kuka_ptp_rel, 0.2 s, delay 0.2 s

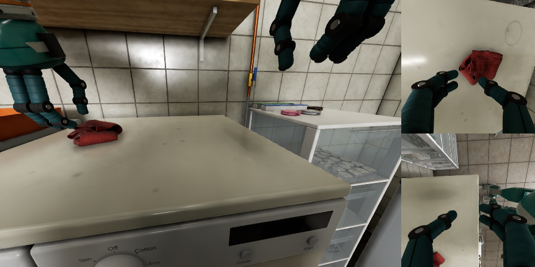R joints 121 78 -65 132 117 -95 -95, 346 -169 165, 0 0 -100, -100 1 0, 40, tips 0 -29 146, 12 28 146, -12 28 146. L joints 124 79 -94 125 -96 68 68, 499 192 75, 34 -4 -94, 93 -10 34, 37, tips 0 28 146, 12 -26 147, -12 -26 147. Torso joints 400. Base. Head -10 18. Camera 190 -16 121, 94 -16 -31, -17 -99 0

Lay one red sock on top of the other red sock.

R: PTP_REL {A1 0.03, A2 -0.02, A3 0.01, A4 0.03, A5 0.02, A6 0.00, A7 0.05}
R: GRIP(39.7)
L: PTP_REL {A1 0.57, A2 -1.20, A3 1.21, A4 -4.40, A5 4.91, A6 2.52, A7 -11.38}
L: GRIP(37.0)
